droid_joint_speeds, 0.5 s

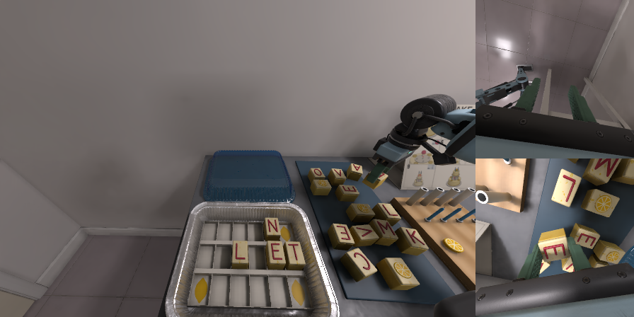R joints 132 75 -96 92 -88 93 -1, 491 -509 105, 1 0 -100, -30 95 0, 43. L joints 125 85 -75 131 103 -104 -54, 353 382 159, 1 0 -100, 98 -19 1, 50. Torso joints 342. Base. Head -10 38. Camera 220 -16 454, 77 -14 -62, -18 -98 0

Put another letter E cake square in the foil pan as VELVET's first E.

[0.09, -0.08, -0.01, 0.47, 0.08, 0.03, -0.78, 0.62, -0.03, 0.00, 0.04, 0.00, 0.00, -0.01, 0.00, 0.55, -0.001, 0.000, 0.000, 0.000, 0.00, 0.00]
